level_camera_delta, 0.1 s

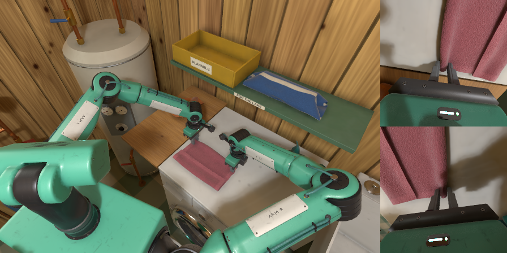R 177 882 521, 0 100 0, 65 0 76, 19. L -3 884 684, 0 100 1, -65 0 -76, 19. Base. Camera 899, -2 75 66, 100 3 0

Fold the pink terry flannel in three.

R499501497499500499497 L498502498500500500497 B500500500
